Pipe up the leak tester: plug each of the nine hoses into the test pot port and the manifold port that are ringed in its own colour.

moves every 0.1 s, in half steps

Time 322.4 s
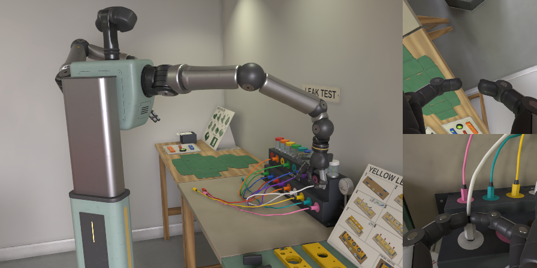C512 R605628592492599510474488596002t500489630i523592638m500508631r477591638e543521581 L413583737500600500403500525019t500520629i523397629m500482631r477398629e344484739

R524494514t500506496i500503498m500491495
R530494515t500507496r500501499
R531496521t500507495i500499500m500490494
R526496520t500508495m500489493r500499501
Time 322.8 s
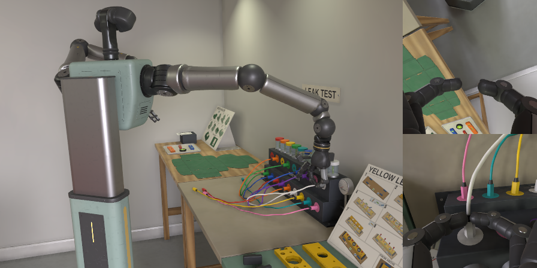C512 R606627592491599510474488596002t500488631i523592637m500508632r477592637e545522584 L413583737500600500403500525019t500520629i523397629m500482631r477398629e345484739

R528496520i500498501m500488492r500498501
R530500519t500509494i500498501m500488492r500498502
R532502516t500510493i500498502m500487491r500497502
R535502512
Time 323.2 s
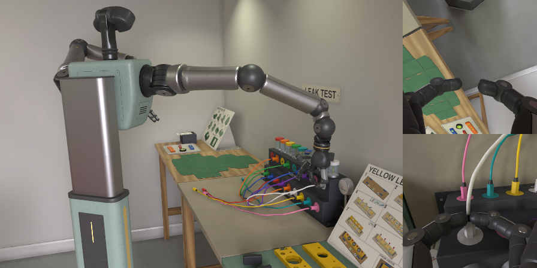C512 R606627592491599510474488596002t500488631i523590638m500508632r477591638e545523585 L412582737501600500403500525019t500520629i523397629m500482631r477398629e345484739

R536500509502498496500t500511493i500497502m500485490
R536496506t500511492m500484489r500497502
R536494509
R533492513t500512491i500497501m500482487r500496502
